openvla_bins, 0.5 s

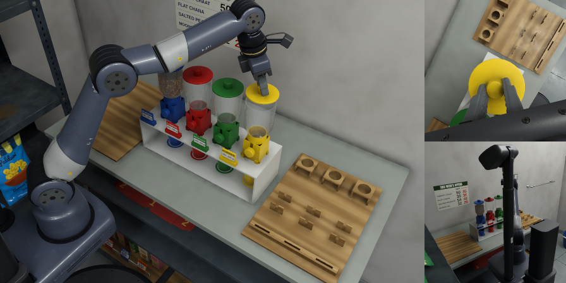R 139 -148 1107, 26 67 70, 17 68 -72, 26. Base. Camera 1053, 1 -72 -69

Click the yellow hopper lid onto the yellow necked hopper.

128 130 130 128 128 128 32 128 128 128
